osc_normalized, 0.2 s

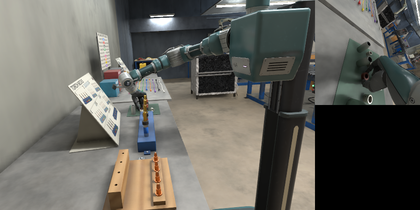R 509 -456 819, -17 9 -98, -42 -91 -1, 10, tips 15 30 124, 15 65 125, 7 44 73, -10 40 65, -21 40 58. Base. Camera 444 707 1180, -4 -96 -29, -100 5 -5

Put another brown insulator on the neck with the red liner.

[-0.001, -0.001, 0.090, 0.001, 0.009, 0.028, 1.00, 0.000, 0.010, 0.000, 0.000, -0.009, 0.001, 0.000, 0.001, -0.010, 0.000, 0.000, -0.009, -0.001, 0.000, -0.006, 0.000, 0.000, 0.000]
